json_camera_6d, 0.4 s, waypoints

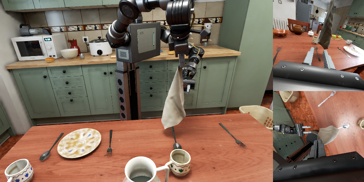R 192 -115 649, 25 69 68, -14 72 -68, 2. L 268 4 868, -32 51 -80, -94 -9 32, 30. Camera 535, -5 -91 -41
{"right": {"position": [0.192, -0.115, 0.649], "rotation": [0.958, -0.074, -0.278, -0.141, 0.724, -0.676], "gripper": 0.002}, "left": {"position": [0.268, 0.004, 0.868], "rotation": [-0.096, -0.858, -0.504, -0.942, -0.085, 0.324], "gripper": 0.030}}

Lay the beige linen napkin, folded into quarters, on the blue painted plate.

{"right": {"position": [0.192, -0.115, 0.650], "rotation": [0.958, -0.074, -0.278, -0.140, 0.724, -0.676], "gripper": 0.005}, "left": {"position": [0.252, 0.047, 0.813], "rotation": [0.002, -0.969, -0.247, -0.944, -0.083, 0.321], "gripper": 0.024}}
